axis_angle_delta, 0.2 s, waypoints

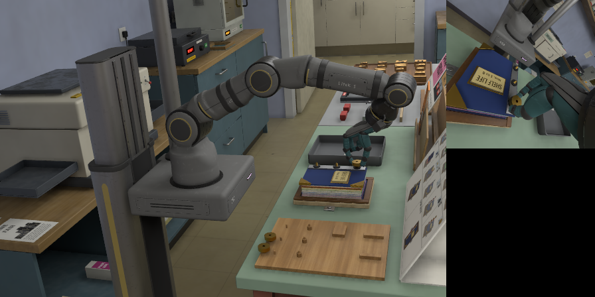R 498 -6 72, 0 0 -100, -90 44 0, 10, tips 13 23 104, 13 54 106, 6 38 53. Base. Camera 635 -1274 588, -34 88 -34, 94 32 -10

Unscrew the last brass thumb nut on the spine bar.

position: 0.0 -0.1 0.1; rotation: 0.00 0.00 -1.00 8.5; gripper: 0.0; thumb: 0.1 0.0 0.0; index: 0.0 0.1 0.0; middle: 0.0 0.0 0.0
base: 0.0 0.0 0.0
